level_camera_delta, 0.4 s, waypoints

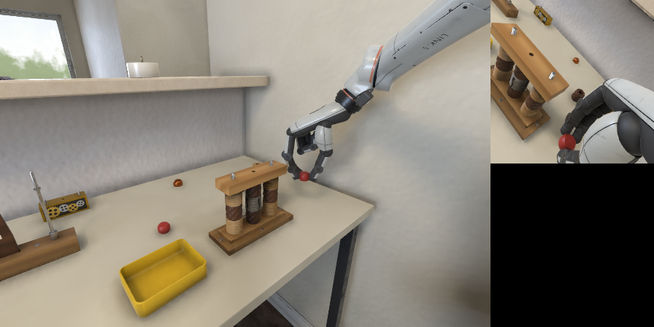R 158 247 576, -1 100 -1, -87 0 49, 20, tips 21 45 177, 34 86 178, 9 85 178, -14 61 79, -31 59 72. Base. Camera 360, 0 36 93, 100 1 0

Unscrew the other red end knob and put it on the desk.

R501579500502540499485t502518495i498490497m500492497r500500500l501500501
